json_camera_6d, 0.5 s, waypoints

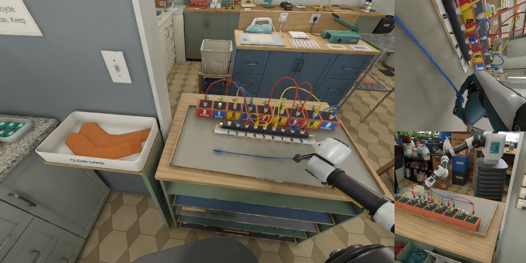R 540 127 711, 53 67 51, 16 -68 72, 2, tips 18 33 107, 19 56 109, 6 44 63, -10 41 57, -22 41 51. Base. Head -13 45. Camera 644, 0 -69 -72
{"arm": {"position": [0.540, 0.127, 0.711], "rotation": [-0.830, 0.299, 0.472, 0.163, -0.678, 0.717], "gripper": 0.002, "thumb": [0.018, 0.033, 0.107], "index": [0.019, 0.056, 0.109], "middle": [0.006, 0.044, 0.063], "ring": [-0.010, 0.041, 0.057], "little": [-0.022, 0.041, 0.051]}, "base": [0.000, 0.000, 0.000], "head": [-0.227, 0.785]}

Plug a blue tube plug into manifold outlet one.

{"arm": {"position": [0.540, 0.125, 0.709], "rotation": [-0.829, 0.294, 0.476, 0.171, -0.676, 0.717], "gripper": 0.000, "thumb": [0.018, 0.043, 0.101], "index": [0.021, 0.045, 0.102], "middle": [0.006, 0.044, 0.063], "ring": [-0.011, 0.043, 0.056], "little": [-0.022, 0.042, 0.051]}, "base": [0.000, 0.000, 0.000], "head": [-0.229, 0.785]}
